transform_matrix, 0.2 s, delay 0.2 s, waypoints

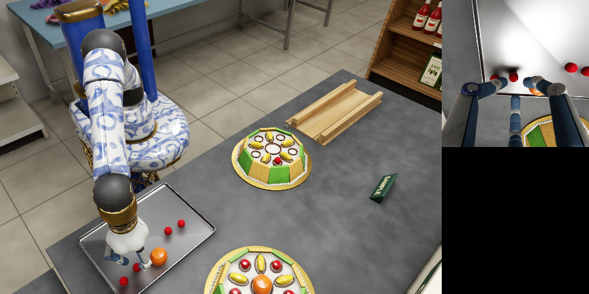R 501 -272 911, 0 0 -100, 42 91 0, 32, tips 0 -24 146, 20 12 147, -21 12 147. Base. Camera 940 -403 1675, -53 49 -69, 68 74 1
matrix: -0.908 0.419 -0.004 0.501 0.419 0.908 0.005 -0.272 0.006 0.003 -1.000 0.911; gripper: 0.032; thumb: 0.000 -0.024 0.146; index: 0.020 0.012 0.147; middle: -0.021 0.012 0.147
base: 0.000 0.000 0.000

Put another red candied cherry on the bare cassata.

matrix: -0.908 0.418 0.001 0.501 0.418 0.908 -0.002 -0.277 -0.001 -0.002 -1.000 0.900
base: 0.000 0.000 -0.001
